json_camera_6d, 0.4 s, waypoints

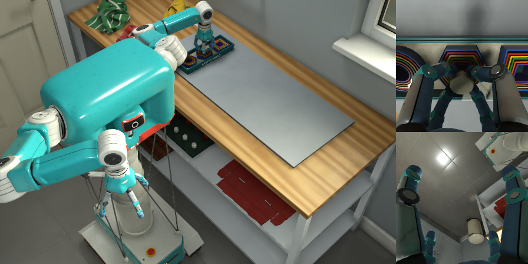R -202 181 1278, 2 67 74, 74 -51 44, 126, tips 0 -73 123, 72 0 123, 0 72 123, -72 0 123. L 31 -395 2229, 1 66 75, 10 -75 66, 20, tips 0 17 121, 17 0 121, 0 -16 121, -17 0 121. Base. Camera 1459, -2 -67 -75
{"right": {"position": [-0.202, 0.181, 1.278], "rotation": [-0.674, -0.541, 0.502, 0.738, -0.512, 0.439], "gripper": 0.126, "thumb": [0.000, -0.073, 0.123], "index": [0.072, 0.000, 0.123], "middle": [0.000, 0.072, 0.123], "ring": [-0.072, 0.000, 0.123]}, "left": {"position": [0.031, -0.395, 2.229], "rotation": [-0.995, -0.064, 0.073, 0.096, -0.748, 0.656], "gripper": 0.020, "thumb": [0.000, 0.017, 0.121], "index": [0.017, 0.000, 0.121], "middle": [0.000, -0.016, 0.121], "ring": [-0.017, 0.000, 0.121]}, "base": [0.000, 0.000, 0.000]}

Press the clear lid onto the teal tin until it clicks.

{"right": {"position": [-0.202, 0.182, 1.279], "rotation": [-0.674, -0.542, 0.502, 0.738, -0.512, 0.439], "gripper": 0.126, "thumb": [0.000, -0.073, 0.123], "index": [0.072, 0.000, 0.123], "middle": [0.000, 0.072, 0.123], "ring": [-0.072, 0.000, 0.123]}, "left": {"position": [0.031, -0.402, 2.220], "rotation": [-0.995, -0.064, 0.073, 0.096, -0.748, 0.657], "gripper": 0.028, "thumb": [0.000, 0.020, 0.122], "index": [0.021, 0.000, 0.122], "middle": [0.000, -0.020, 0.121], "ring": [-0.021, 0.000, 0.121]}, "base": [0.000, 0.000, -0.001]}
